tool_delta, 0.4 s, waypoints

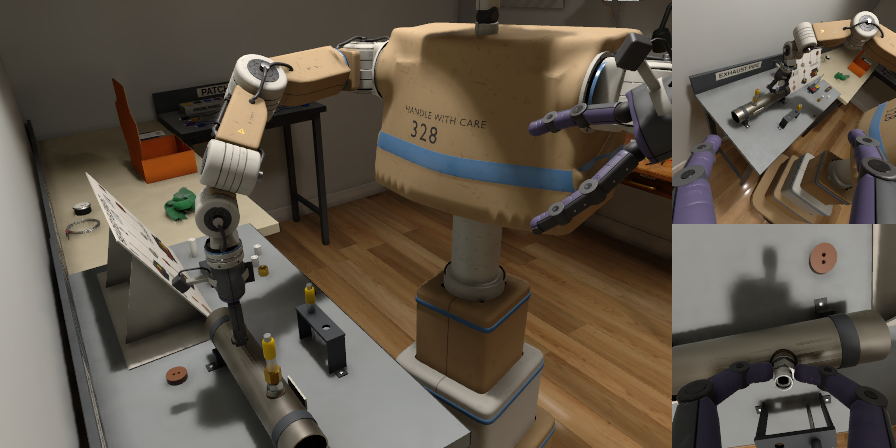R -201 557 725, 0 100 0, -29 0 96, 17, tips 0 -17 130, 0 16 131. L 205 205 518, -72 56 42, 25 -36 90, 126, tips 0 75 146, 0 -74 147. Base. Camera 660, -3 44 90, 100 6 0

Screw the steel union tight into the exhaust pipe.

R500500500500500598483t500515490i500475482 L500500500500500500500 B500500500
